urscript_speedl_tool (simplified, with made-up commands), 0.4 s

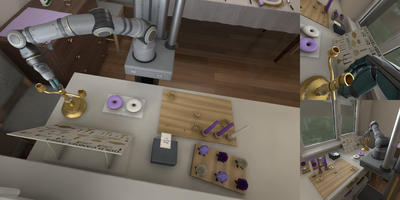R -404 592 427, 0 100 0, 60 0 -80, 39, tips 13 13 105, 18 65 105, 3 65 105. Base. Camera 1597, 4 86 52, 100 -5 0

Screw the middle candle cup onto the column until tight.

speedl(in_tool([0.000, -0.001, 0.001, 0.00, 0.00, 0.05]), a=5)
rq_move(169)
set_thumb([0.000, 0.017, 0.000])
set_index([-0.001, -0.018, 0.001])
set_middle([0.000, -0.019, 0.001])
set_base([0.000, 0.000, 0.000])
